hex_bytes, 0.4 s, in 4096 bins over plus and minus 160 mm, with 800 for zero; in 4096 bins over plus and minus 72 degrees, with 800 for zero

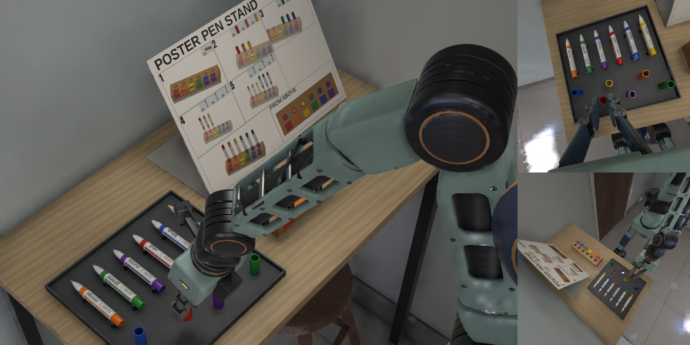R -106 975 667, -26 94 23, 66 0 75, 17. Camera 1067, 0 72 70, 100 0 0

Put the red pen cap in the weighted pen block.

967BE16B8800800800FFF
